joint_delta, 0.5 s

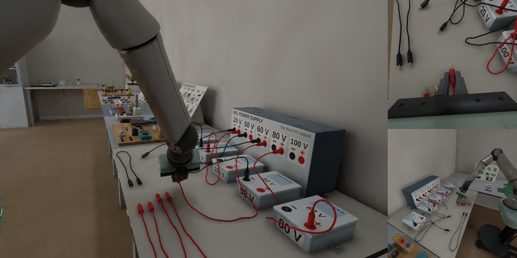R joints 32 44 31 113 48 23 53, 574 63 47, 29 57 -77, 93 -34 10, 13. Torso joints 501. Base. Camera 236 -508 375, 55 80 -25, 83 -56 3

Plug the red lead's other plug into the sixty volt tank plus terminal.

R285455369420366494583487 B500500500
